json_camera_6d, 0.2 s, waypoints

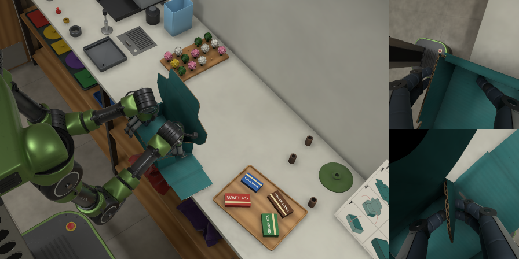R -58 80 1980, 11 55 83, -7 83 -55, 0, tips 0 -7 144, 12 7 145, -12 6 143. L -227 -5 2004, -41 57 71, 62 -39 68, 83, tips 0 51 146, 12 -49 147, -12 -49 147. Base. Camera 1679, 5 -58 -81
{"right": {"position": [-0.058, 0.080, 1.980], "rotation": [0.992, -0.005, -0.126, -0.066, 0.834, -0.548], "gripper": 0.000, "thumb": [0.000, -0.007, 0.144], "index": [0.012, 0.007, 0.145], "middle": [-0.012, 0.006, 0.143]}, "left": {"position": [-0.227, -0.005, 2.004], "rotation": [-0.665, -0.722, 0.190, 0.621, -0.394, 0.678], "gripper": 0.083, "thumb": [0.000, 0.051, 0.146], "index": [0.012, -0.049, 0.147], "middle": [-0.012, -0.049, 0.147]}, "base": [0.000, 0.000, 0.000]}

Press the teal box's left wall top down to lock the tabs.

{"right": {"position": [-0.059, 0.094, 1.993], "rotation": [0.993, -0.007, -0.116, -0.060, 0.823, -0.565], "gripper": 0.000, "thumb": [0.000, 0.021, 0.126], "index": [0.012, -0.015, 0.133], "middle": [-0.012, -0.015, 0.134]}, "left": {"position": [-0.227, -0.028, 1.976], "rotation": [-0.720, -0.616, 0.320, 0.646, -0.426, 0.633], "gripper": 0.075, "thumb": [0.000, 0.047, 0.146], "index": [0.012, -0.045, 0.147], "middle": [-0.012, -0.045, 0.147]}, "base": [0.000, 0.000, 0.000]}
